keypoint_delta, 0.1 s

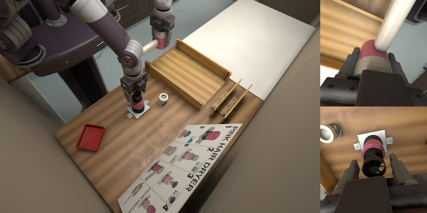R -76 573 385, -1 100 0, -68 -1 -73, 67. L 28 497 643, 0 100 1, -85 0 53, 58. Base. Camera 1551, 4 87 50, 100 -5 0

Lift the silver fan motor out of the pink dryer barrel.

R500500500480500478521500523 L500500500508499495491499505 B500500500
